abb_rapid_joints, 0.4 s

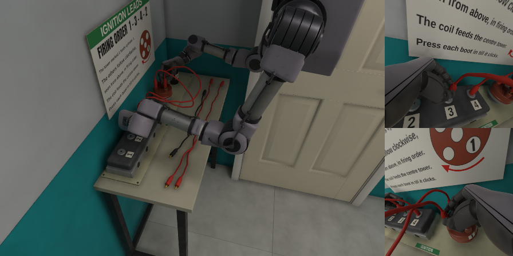R joints 17 4 83 55 -65 3, 569 -111 943, -9 79 -60, 99 12 1, 8, tips 14 34 124, 21 58 125, 5 56 125, -12 43 56, -28 40 50. L joints 10 6 89 49 -55 14, 569 161 931, 9 -78 -62, -99 -12 1, 9, tips 13 -34 124, 21 -59 125, 5 -57 125, -12 -43 55, -28 -40 51. Torso joints 573. Base. Camera 37 864 1647, 27 -68 -68, -93 -38 1
T_ROB_R: MoveAbsJ [16.6,3.5,83.0,55.3,-64.5,3.2], vmax, fine, tool0;
T_ROB_R: g_MoveTo 8.5;
T_ROB_R: Set_thumb [13.8,34.0,124.1];
T_ROB_R: Set_index [21.5,58.5,125.3];
T_ROB_R: Set_middle [5.0,56.4,125.0];
T_ROB_R: Set_ring [-11.8,42.6,55.7];
T_ROB_R: Set_little [-27.8,40.2,50.3];
T_ROB_L: MoveAbsJ [10.2,6.2,88.8,49.1,-54.6,14.4], vmax, fine, tool0;
T_ROB_L: g_MoveTo 9.0;
T_ROB_L: Set_thumb [13.1,-33.7,124.3];
T_ROB_L: Set_index [21.5,-58.6,125.2];
T_ROB_L: Set_middle [5.0,-56.7,124.7];
T_ROB_L: Set_ring [-11.8,-42.8,55.4];
T_ROB_L: Set_little [-27.7,-39.9,50.9];
Set_torso [573.1];
Set_base [0.0,0.0,0.0];

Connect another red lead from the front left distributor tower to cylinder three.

T_ROB_R: MoveAbsJ [16.5,3.5,83.0,55.3,-64.6,3.2], vmax, fine, tool0;
T_ROB_R: g_MoveTo 0.0;
T_ROB_R: Set_thumb [18.7,63.2,111.1];
T_ROB_R: Set_index [20.5,41.0,117.6];
T_ROB_R: Set_middle [5.0,43.2,118.1];
T_ROB_R: Set_ring [-11.6,42.7,55.6];
T_ROB_R: Set_little [-27.3,39.5,50.9];
T_ROB_L: MoveAbsJ [9.8,6.2,89.0,49.2,-54.4,14.3], vmax, fine, tool0;
T_ROB_L: g_MoveTo 0.0;
T_ROB_L: Set_thumb [17.4,-54.9,117.2];
T_ROB_L: Set_index [20.4,-45.4,120.0];
T_ROB_L: Set_middle [5.0,-47.6,119.7];
T_ROB_L: Set_ring [-11.6,-42.4,55.7];
T_ROB_L: Set_little [-27.4,-39.6,50.7];
Set_base [0.1,0.0,0.0];
